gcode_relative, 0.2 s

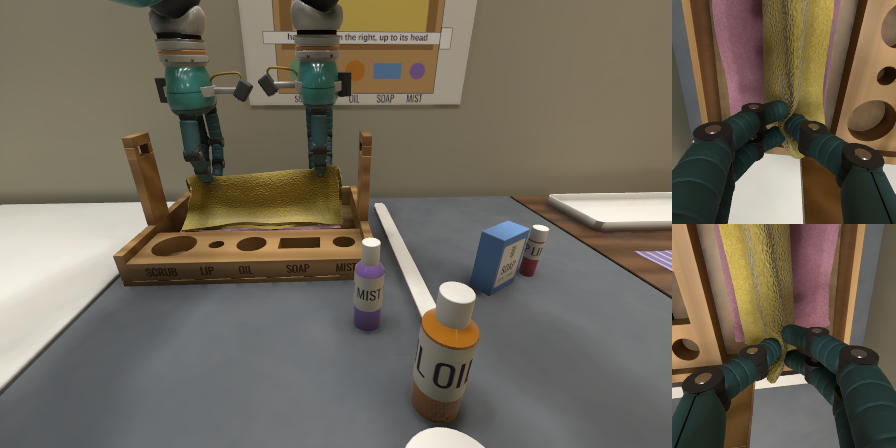R 673 -61 874, 10 -2 -99, 99 -10 10, 0, tips 0 -11 147, 12 6 147, -12 7 148. L 680 114 867, 5 -1 -100, -99 9 -5, 0, tips 0 9 147, 12 -5 148, -12 -6 147. Base. Head -9 26. Camera 194 -14 998, 89 -14 -43, -15 -99 0

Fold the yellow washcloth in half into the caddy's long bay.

T1 G91 G1 X6.4 Y0.3 Z-5.2 A0.3 B-1.5 C0.0 S0.0
T2 G91 G1 X6.5 Y0.0 Z-5.1 A-0.2 B-1.5 C0.0 S0.0
